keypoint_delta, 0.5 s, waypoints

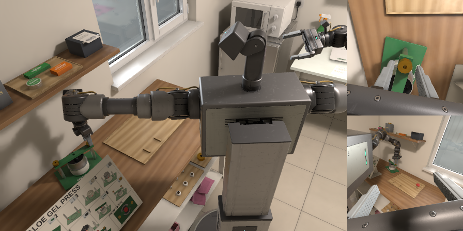R 472 599 1089, -99 15 -2, -8 -38 92, 110. L -518 1000 958, 0 100 0, 68 0 -73, 42. Base. Camera 1156, -5 66 75, 100 7 0

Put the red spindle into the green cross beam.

R501500500 L576501546482510567430474525 B500500500
